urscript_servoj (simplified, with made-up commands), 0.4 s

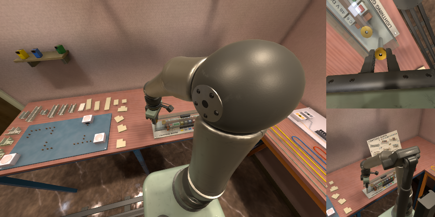R joints -52 4 -36 129 3 48 -44, 374 106 114, 0 0 -100, -85 52 0, 23. Torso joints 473. Base. Head -12 49. Camera 9 135 632, 65 -13 -75, -20 -98 0
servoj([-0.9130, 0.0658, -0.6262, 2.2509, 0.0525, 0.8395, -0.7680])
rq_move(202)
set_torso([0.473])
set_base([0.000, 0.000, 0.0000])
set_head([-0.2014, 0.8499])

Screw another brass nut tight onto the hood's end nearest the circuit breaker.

servoj([-0.9913, 0.0701, -0.7092, 2.2497, 0.0591, 0.8439, 0.1006])
rq_move(255)
set_base([0.000, 0.000, -0.0001])
set_head([-0.2003, 0.8500])
